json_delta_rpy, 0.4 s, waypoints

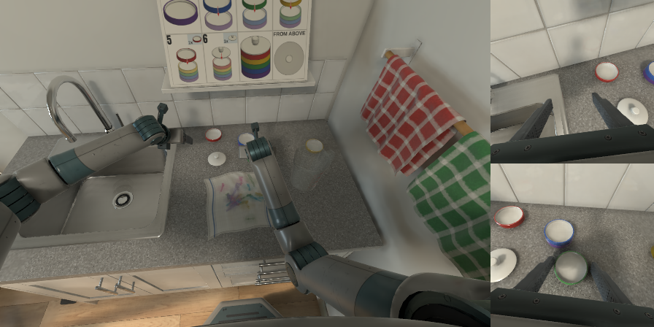R 714 -103 929, 60 -7 -80, -12 -99 0, 88. L 768 212 988, 60 -7 -80, -13 -99 -1, 94. Base. Head -5 52. Camera 131 -5 1633, 61 -6 -79, -9 -100 0

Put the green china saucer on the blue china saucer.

{"right": {"position": {"x": 0.0, "y": 0.1, "z": 0.1}, "grip": 0.63}, "left": {"position": {"x": 0.1, "y": 0.0, "z": -0.1}, "rotation": {"roll": -0.4, "pitch": 0.0, "yaw": -0.5}}, "base": {"forward": 0.4, "left": 0.4, "turn_left": 0.0}}
